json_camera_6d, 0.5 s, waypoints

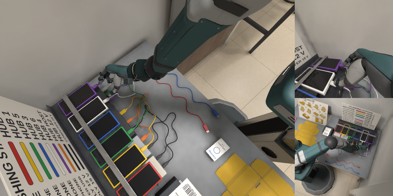R -165 -41 606, -56 66 50, -62 -73 27, 34, tips 15 13 124, 15 80 125, 6 44 74. Base. Camera 719, -5 -31 -95
{"arm": {"position": [-0.165, -0.041, 0.606], "rotation": [-0.545, 0.157, -0.823, -0.623, -0.733, 0.272], "gripper": 0.034, "thumb": [0.015, 0.013, 0.124], "index": [0.015, 0.080, 0.125], "middle": [0.006, 0.044, 0.074]}, "base": [0.000, 0.000, 0.000]}

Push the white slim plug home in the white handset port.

{"arm": {"position": [-0.155, -0.015, 0.610], "rotation": [-0.528, 0.165, -0.833, -0.646, -0.715, 0.268], "gripper": 0.012, "thumb": [0.015, 0.027, 0.124], "index": [0.015, 0.066, 0.125], "middle": [0.006, 0.044, 0.074]}, "base": [0.000, 0.000, 0.000]}
